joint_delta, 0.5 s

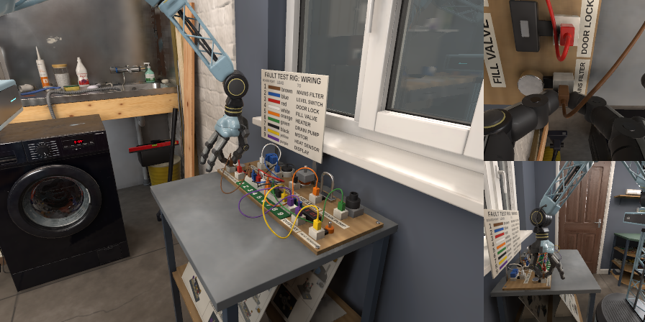R joints -31 63 -23 89 -133 -41 -21, 752 231 60, -5 13 -99, -100 -3 4, 5, tips 0 -17 174, 30 95 176, 0 12 177, -30 95 176. Torso joints 649. Base. Camera 354 -707 447, 40 84 -36, 90 -44 -2

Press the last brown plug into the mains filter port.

R498498498502499498501503t500498500i500500500m500502500r500501500 B500500500
